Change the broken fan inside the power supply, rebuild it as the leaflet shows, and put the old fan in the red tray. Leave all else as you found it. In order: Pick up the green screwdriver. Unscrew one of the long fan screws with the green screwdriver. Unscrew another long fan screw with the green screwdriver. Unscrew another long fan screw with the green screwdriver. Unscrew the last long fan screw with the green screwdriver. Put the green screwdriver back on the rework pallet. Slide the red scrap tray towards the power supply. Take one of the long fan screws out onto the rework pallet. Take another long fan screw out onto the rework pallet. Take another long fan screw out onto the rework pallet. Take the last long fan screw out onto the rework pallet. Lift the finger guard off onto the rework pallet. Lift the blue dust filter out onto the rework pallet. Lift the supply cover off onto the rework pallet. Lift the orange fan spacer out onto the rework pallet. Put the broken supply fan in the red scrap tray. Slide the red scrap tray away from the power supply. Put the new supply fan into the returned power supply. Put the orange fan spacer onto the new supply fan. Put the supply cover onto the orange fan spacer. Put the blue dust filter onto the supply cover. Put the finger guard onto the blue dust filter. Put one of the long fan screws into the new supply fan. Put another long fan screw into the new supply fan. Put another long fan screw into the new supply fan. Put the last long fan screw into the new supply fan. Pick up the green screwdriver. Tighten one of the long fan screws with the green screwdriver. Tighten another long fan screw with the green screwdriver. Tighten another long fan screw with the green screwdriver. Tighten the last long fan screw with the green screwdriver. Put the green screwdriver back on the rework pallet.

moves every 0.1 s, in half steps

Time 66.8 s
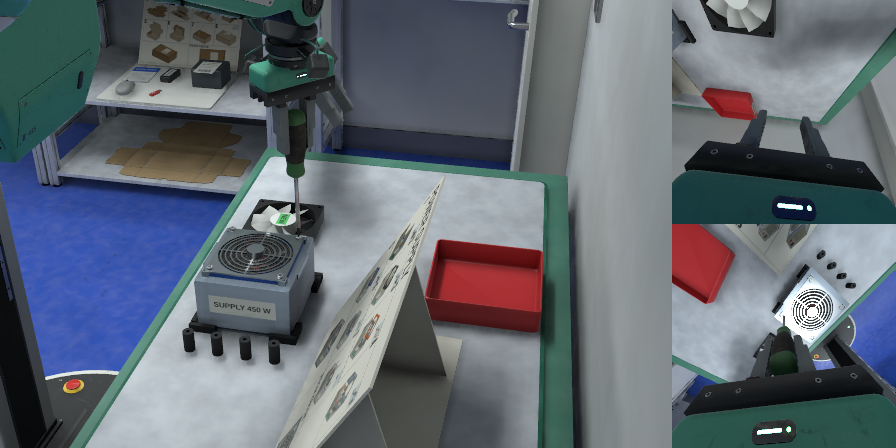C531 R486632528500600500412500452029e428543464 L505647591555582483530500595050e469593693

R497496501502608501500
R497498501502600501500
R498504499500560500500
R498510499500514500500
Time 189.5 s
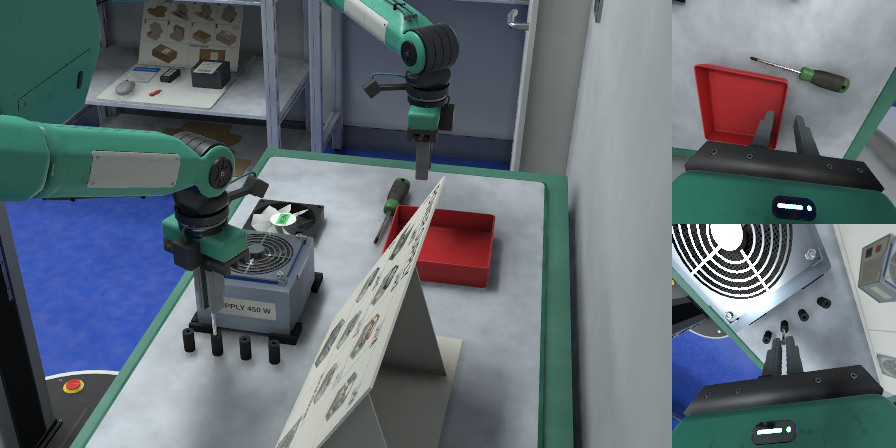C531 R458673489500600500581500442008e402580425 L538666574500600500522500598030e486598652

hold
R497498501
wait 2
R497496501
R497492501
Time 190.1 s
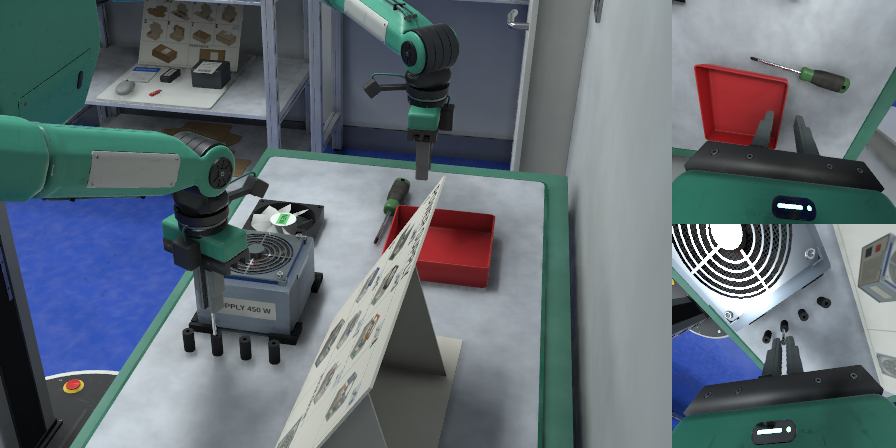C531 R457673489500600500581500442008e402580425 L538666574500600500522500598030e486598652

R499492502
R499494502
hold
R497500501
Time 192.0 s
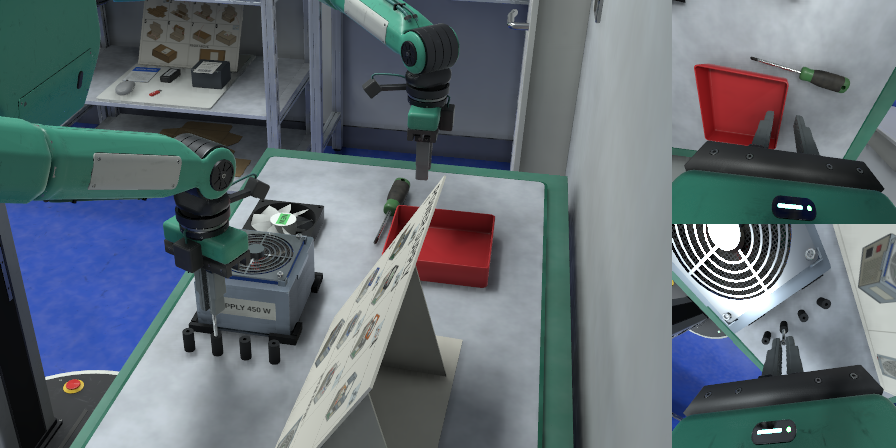C531 R458674489500600500581500442008e402581425 L538666574500600500522500598030e486598652

R499502502
R499502502
R499504502
R499506502
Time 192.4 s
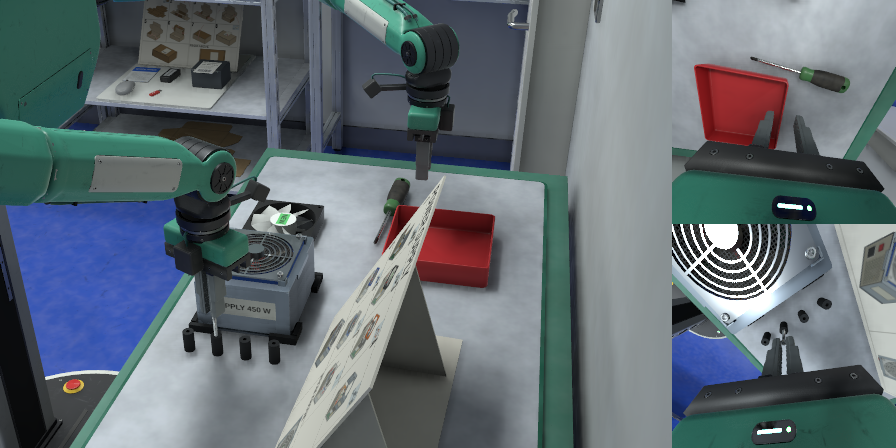C531 R458675489500600500581500442008e402581425 L538666574500600500522500598030e486598652

R497508503
R497510503
R499510502
R499510502
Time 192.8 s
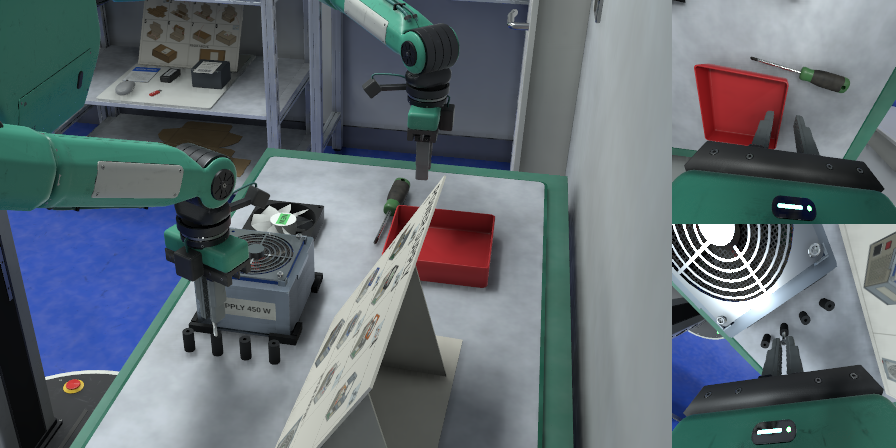C531 R458677489500600500581500442008e403582425 L538666574500600500522500598030e485598652

R499508502
R499508502
R499508502
R499508502
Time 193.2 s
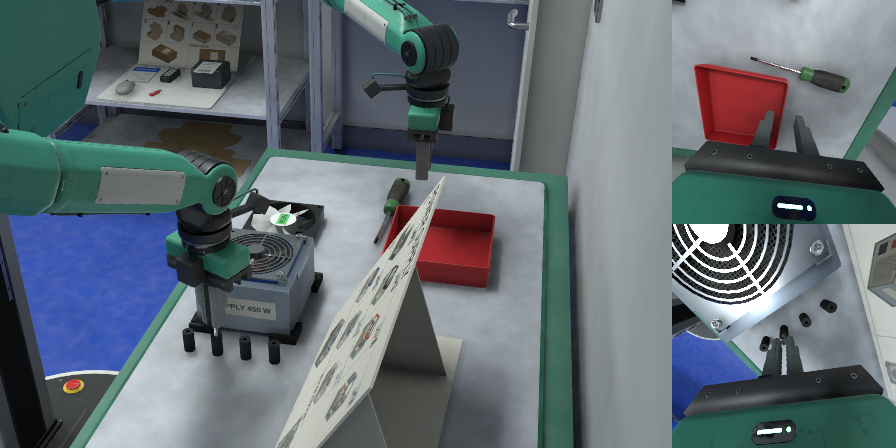C531 R458680489500600500581500442008e404584425 L538666574500600500522500598030e485598652

R499508502
R497510501
R497508501
R497498501
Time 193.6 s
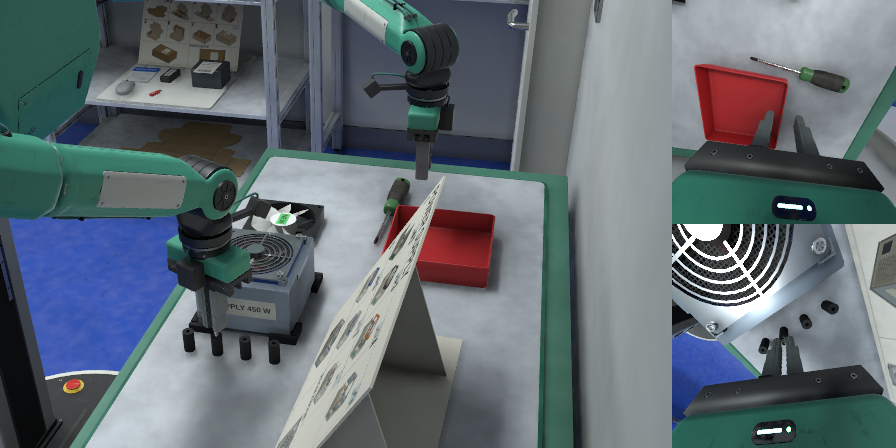C531 R458681489500600500581500442008e404584426 L538666574500600500522500598030e486598652

hold
R499498502
hold
hold
hold
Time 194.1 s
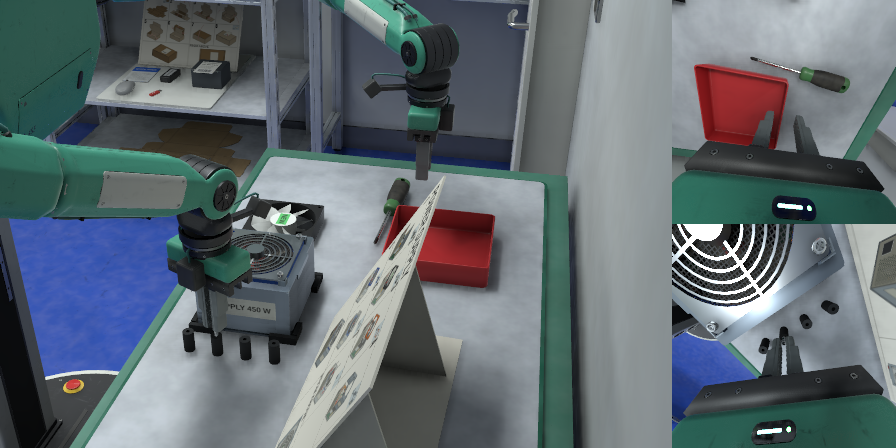C531 R458681489500600500581500442008e404584426 L538666574500600500522500598030e486598652

R497498501500500500513
hold
hold
hold
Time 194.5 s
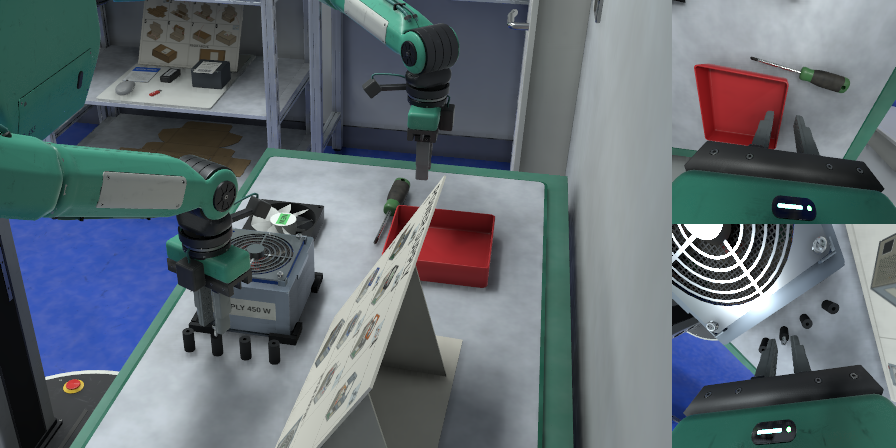C531 R458681489500600500581500442021e404584426 L538666574500600500522500598030e485598652

R499498502
hold
R499494502
R497472501
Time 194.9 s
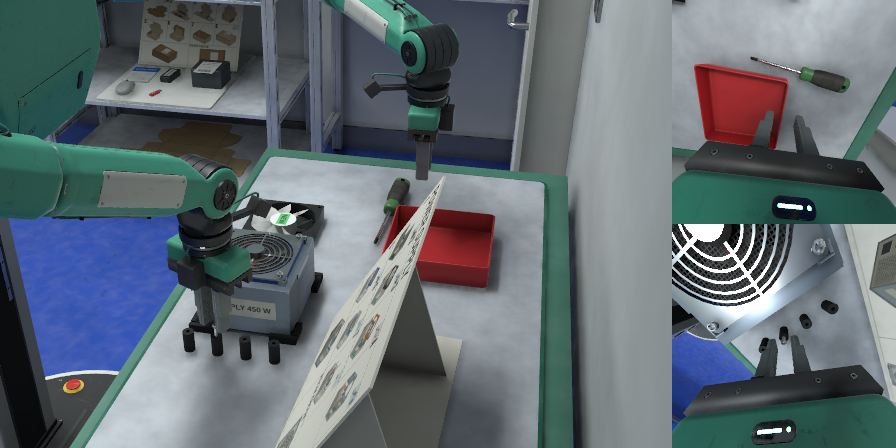C531 R458680489499600500581501442021e404584426 L538666574500600500522500598030e485598652

R497446503501502498500
R501430507501512498500
R507426514500524500500
R517446530499550502500e527470519
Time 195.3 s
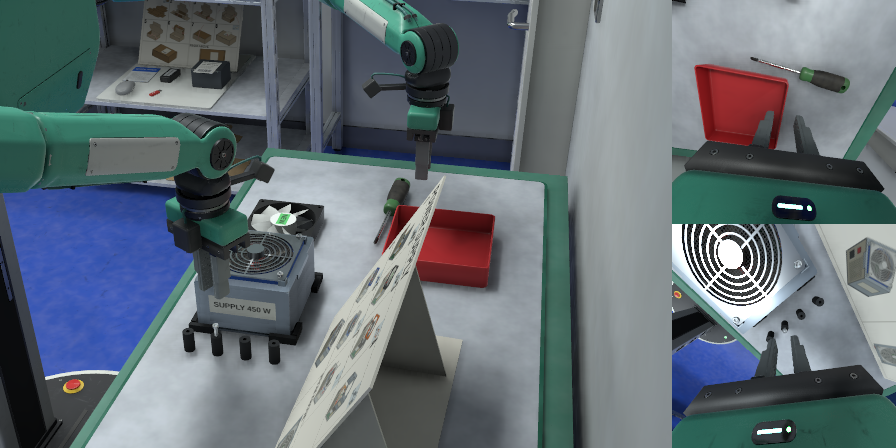C531 R459667490500600501576500434021e401579425 L538666574500600500522500598030e485598652

R529470544500578500500e550478531
R534486551500590500500e557484534
R534490551502594501500e556490536
R533488552503598499500e556492541
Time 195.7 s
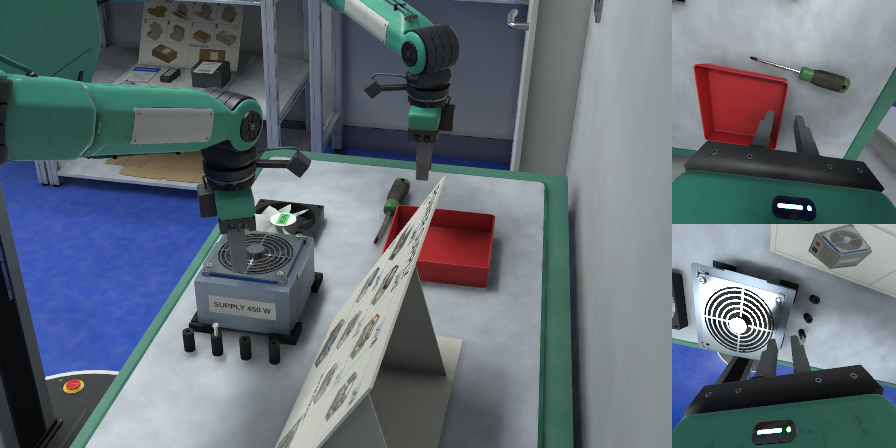C531 R467663501500600500511500401021e412575432 L538666574500600500522500598030e486598652

R533488552501596498500e554490542
R533490552500596500500e555492544
R534490551502598501500e550490545
R534490551503598499500e546488545
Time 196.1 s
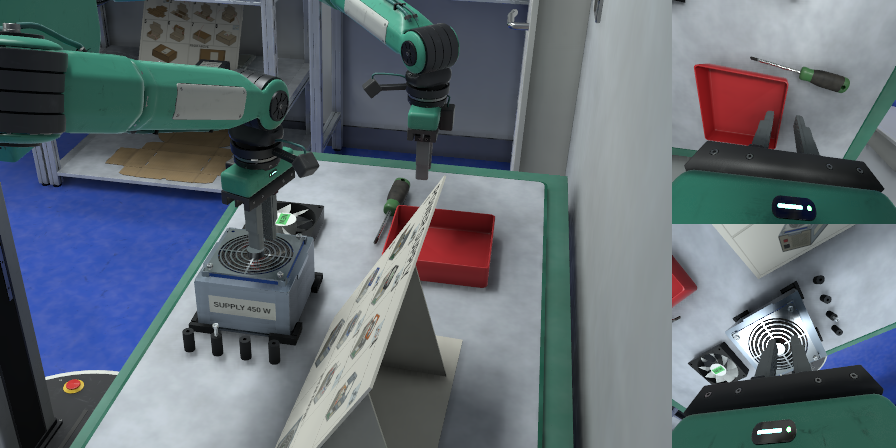C531 R474661511500600500449500414021e423572441 L538666574500600500522500598030e485598652

R534490551501596498500e546490549
R532488550500596500500e545490551
R534488551500596500500e541490549
R531494547503590499500e538494548
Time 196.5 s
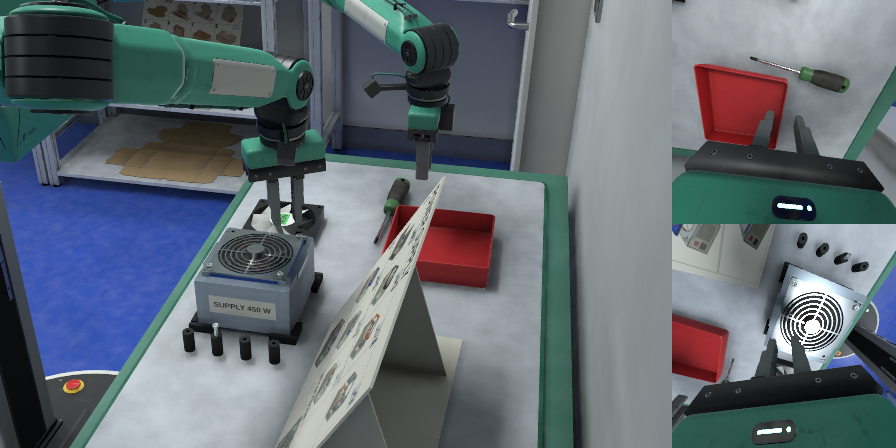C531 R483659524500600500402500479021e433569452 L538666574500600500522500598030e486598652

R528504541503580499500
R515520524500548500500
R503534508500516500500
R497524501
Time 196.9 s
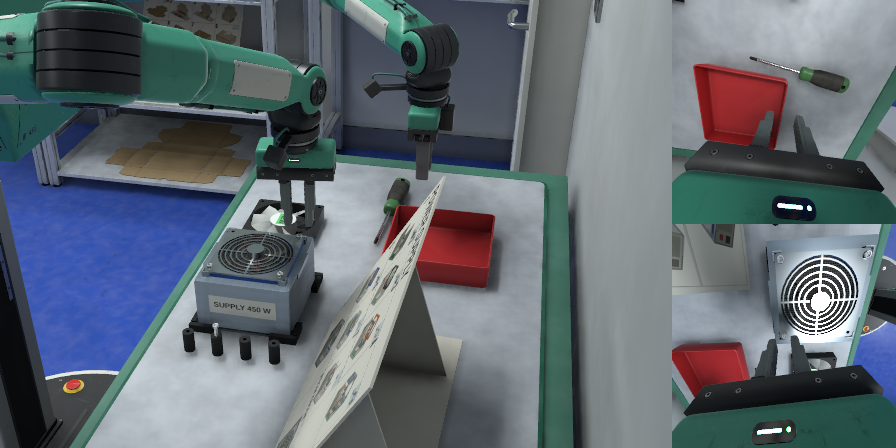C531 R487663528500600500400500509021e438571458 L538666575500600500522500598030e486598652

R498508499
R497500501500500500500
R497498501
hold
R498498499
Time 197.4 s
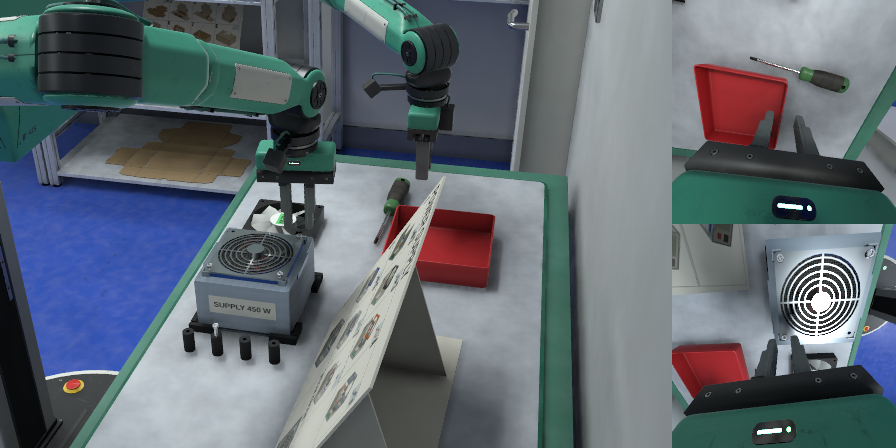C531 R487665528500600500400500509021e438571458 L538666575500600500522500598030e485598652

hold
hold
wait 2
R496508498
R496518498500500500496
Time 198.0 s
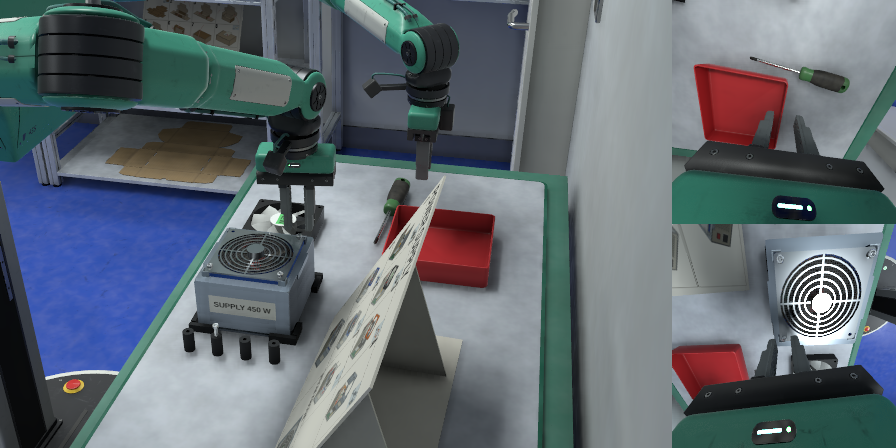C531 R487665528500600500400500509021e438572458 L538666575500600500522500598030e485598652

R496522500
R497518501
hold
hold
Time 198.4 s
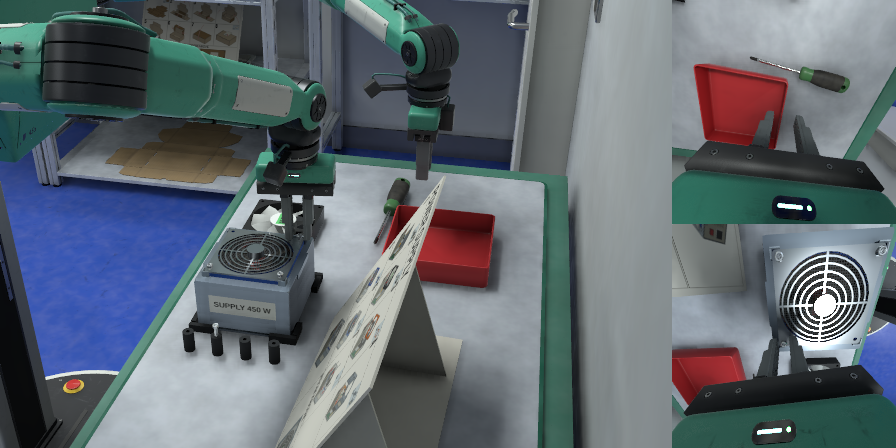C531 R486669528500600500400500509017e439574458 L538666574500600500522500598030e485598652

R498498499501500498484
hold
hold
hold
R498500499500492500500
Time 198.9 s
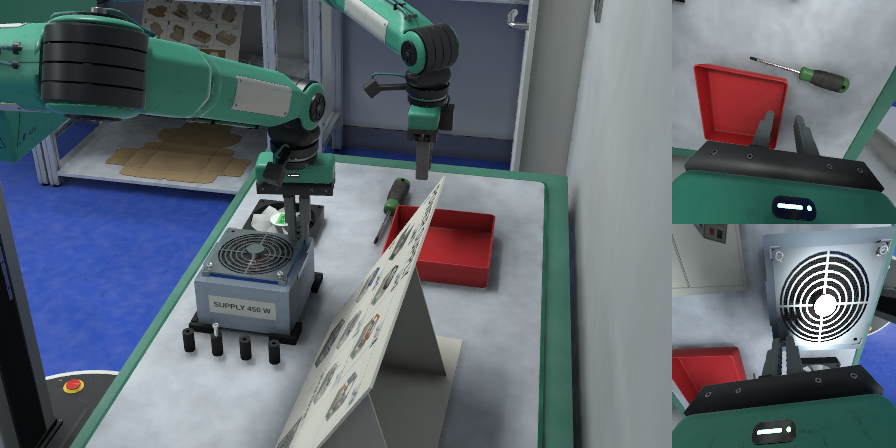C531 R486669528501600501400501509007e439574458 L538666575500600500522500598030e485598652

R498500499498454499500
R498500499498414499500
R498500499498396499500e504512502
R498500499498392499500
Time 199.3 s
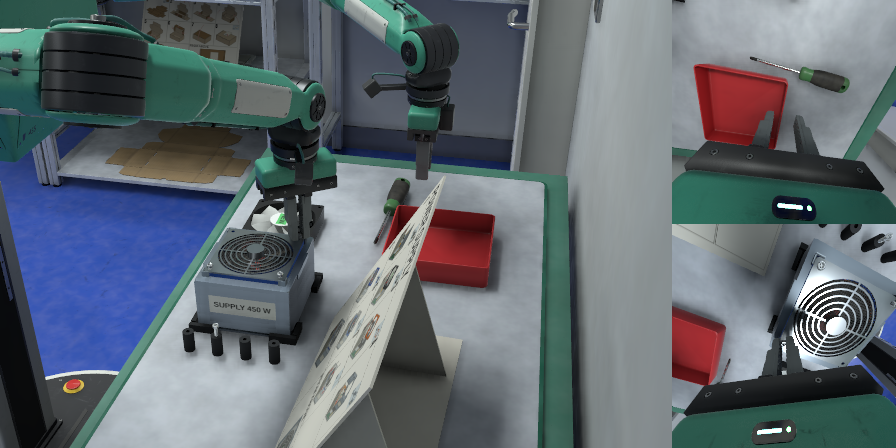C531 R486669528501600500410501456007e439575457 L538666575500600500522500598030e485598652

R498500499498390499500
R498500499498392499500
R496500498498392499500
R496500498498390499500e502508501
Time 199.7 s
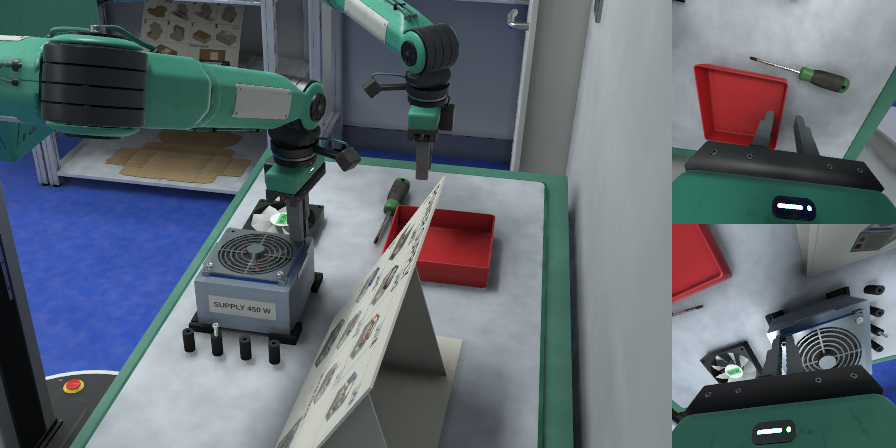C531 R487669528501600500472501404007e439578456 L538666575500600500522500598030e485598652

R496500498498390499500
R496500498497392501500
R496500498497394501500
R496500498498392499500e504512502
